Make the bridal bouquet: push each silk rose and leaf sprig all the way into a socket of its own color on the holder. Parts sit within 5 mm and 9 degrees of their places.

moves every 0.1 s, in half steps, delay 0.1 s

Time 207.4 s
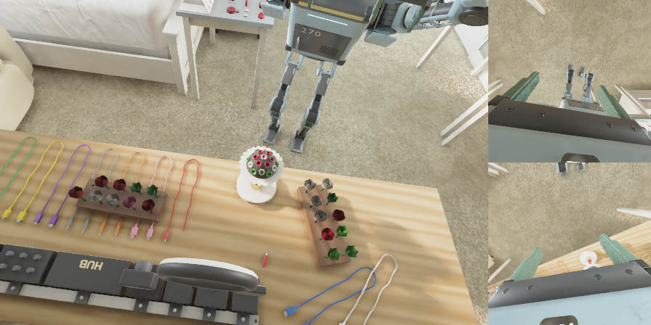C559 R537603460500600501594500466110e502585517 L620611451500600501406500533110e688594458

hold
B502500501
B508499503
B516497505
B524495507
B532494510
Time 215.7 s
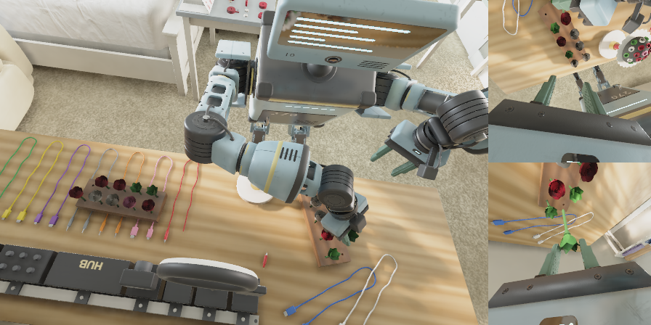C559 R573663295547585476574477563037e478620341 L590633331488598514424482563051e663610350

R384478534554550504500 L469566485501574528500
R382488535552552508500e433486529 L469566485500572530500
R384494536552552510500e436486533 L469566487498570531500
R383500537551552512500e438492533 L470566488496570535500
R381506539550552515500e439496536 L470566488494570536500
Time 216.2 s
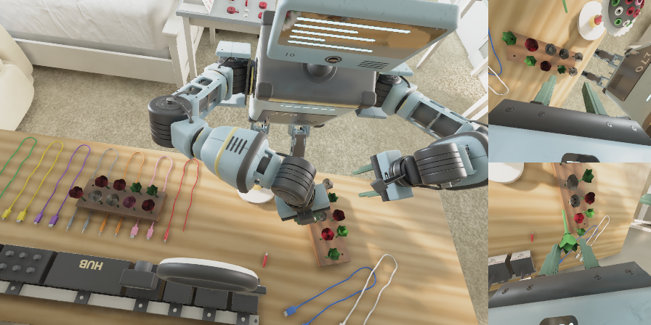C559 R543657305538592499592462506037e459616348 L582651327476593528488469594051e661628342

R382510539546554520500 L471568486493568538500
R386514543545554522500 L471568486491566539500
R394514543539546522500 L472568488489564543500e487564493
R403518542531536519500 L472568488487560542500
R420520540521524514500e455504539 L477568488490548535500
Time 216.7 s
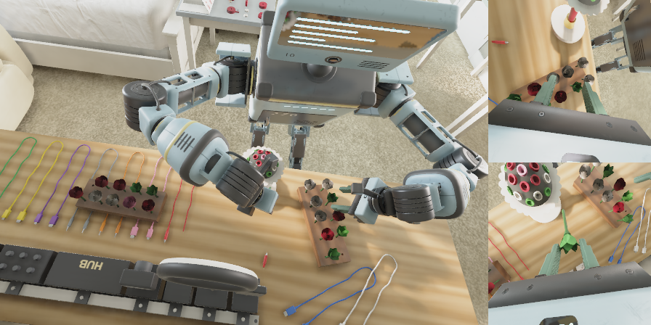C559 R512658316528593522586485451037e443616358 L574670323464584541555484582051e657647339

R440520538510512508500 L481566489491534525500
R466522537505504504500 L487556493495518515500
R486520533 L491544495498506506500
R498512518 L497524497
hold
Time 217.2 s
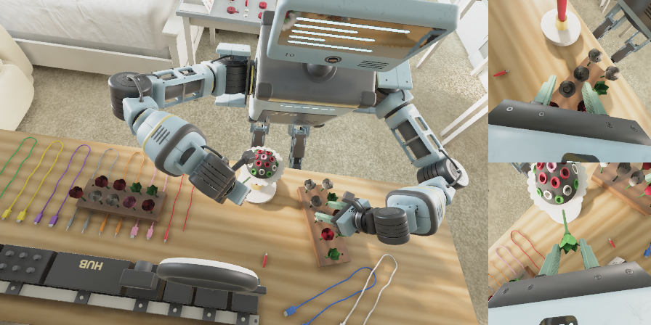C559 R499664327525593528580497441037e433618367 L569686321460579547577502564051e654659339

hold
hold
R501500503 L500500500
R502500505498502499500
R504502508
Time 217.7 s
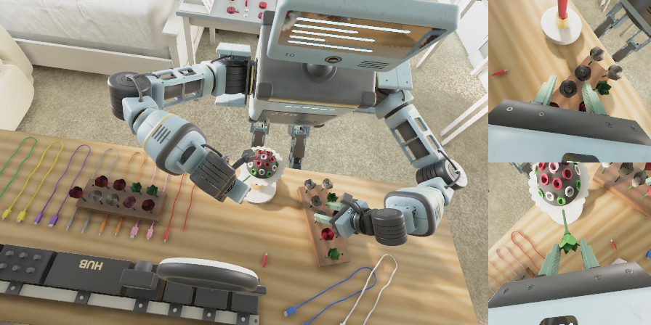C559 R499664328525593528580497440037e433619367 L569687321460579546577502564051e654659339

R503502510498502499500 L500500500
R505502510
R505500510501502498500
R505500510501504498500
R505502510
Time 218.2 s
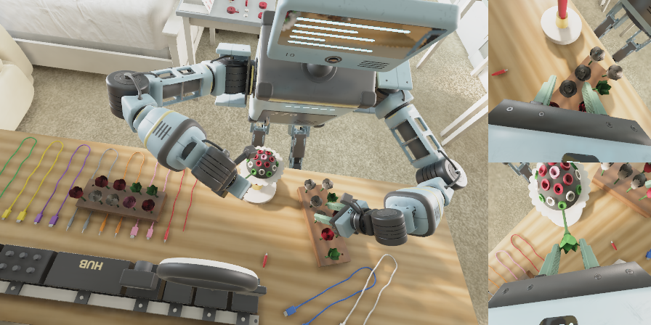C559 R500665330527593527579495439037e431619369 L569687321460579546577502564051e654659339

R506504508
R506506508
R506506508
R506506508
R506506506
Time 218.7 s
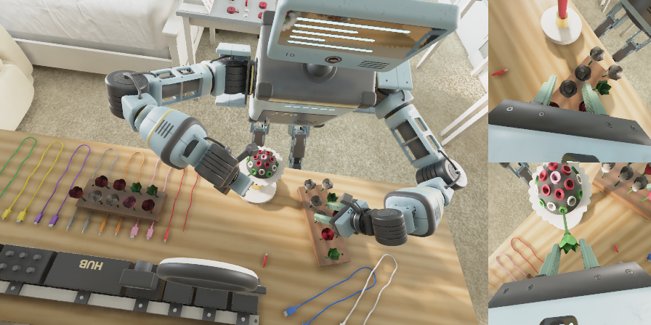C559 R502666333527593527578495438037e430619370 L569687321460579546577502564051e654659339

R506506506
R506506508
R506506508501500498500
R506506508
R507506509
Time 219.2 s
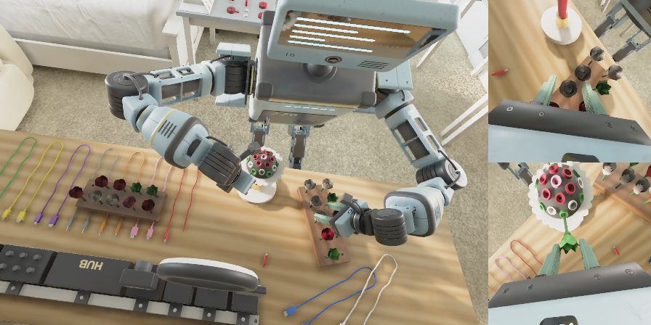C559 R503667335528592527578495438037e430620370 L569687321460579546577502564051e654659339

R507506509
R506506506
R506504506502500501500
R506504508
R506506508e502494501
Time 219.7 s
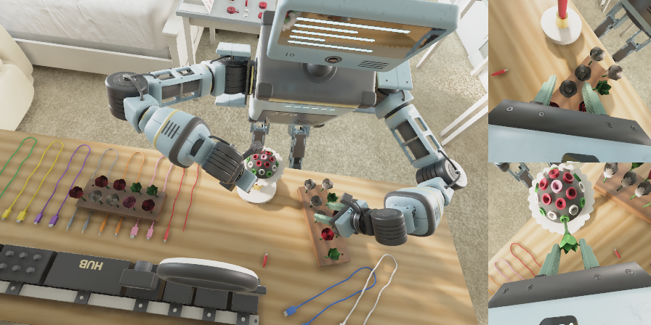C559 R505669337527592528578495438037e430620370 L569687321460579546577502564051e654659339

R500500500
hold
hold
hold
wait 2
L501520504502500501500
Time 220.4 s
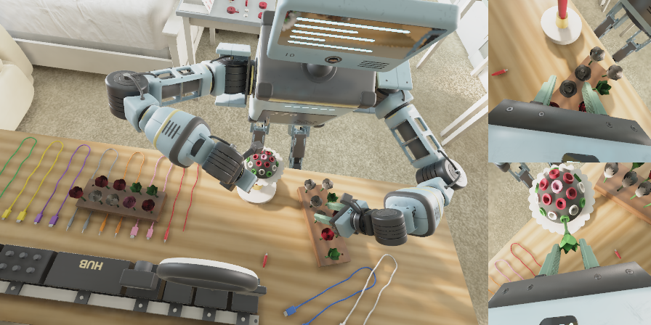C559 R505669337527592528578495438037e430620370 L569687321460579546577502564051e654659339

L499538508503500499500
L500542506
L499534502
L501524498
R500500500500500500517 L503514499500500500481
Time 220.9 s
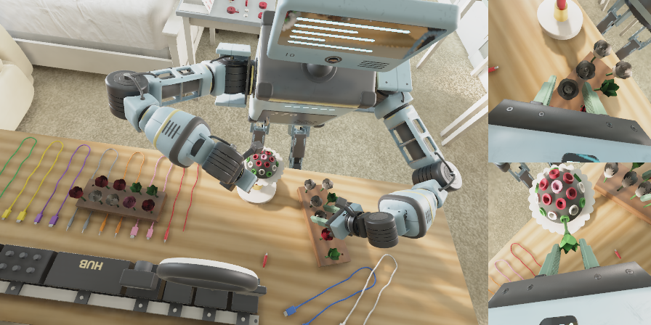C559 R505669337527592528578495438037e430620370 L569696322460579547577500564051e654663340

L500506500
L500502500
hold
R497498497 L500498500
R486490485 L500480500500500500495
